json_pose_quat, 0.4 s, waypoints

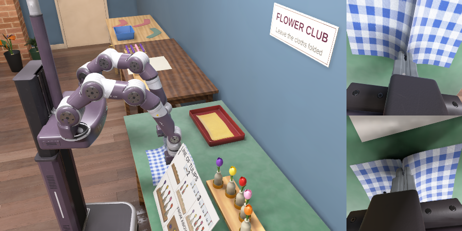R 498 -182 44, 0 1 -100, -98 -18 0, 2. L 455 42 43, 0 0 -100, -98 -18 0, 3. Base. Camera 489 -1299 1074, 0 85 -53, 100 -2 -3
{"right": {"position": [0.498, -0.182, 0.044], "rotation": [0.003, -0.767, 0.641, 0.002], "gripper": 0.002}, "left": {"position": [0.455, 0.042, 0.043], "rotation": [0.001, 0.766, -0.642, 0.000], "gripper": 0.003}, "base": [0.000, 0.000, 0.000]}

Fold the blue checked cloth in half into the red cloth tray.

{"right": {"position": [0.497, -0.182, 0.133], "rotation": [0.001, -0.767, 0.641, 0.000], "gripper": 0.000}, "left": {"position": [0.453, 0.043, 0.131], "rotation": [0.000, 0.766, -0.642, -0.006], "gripper": 0.006}, "base": [0.000, 0.000, -0.001]}
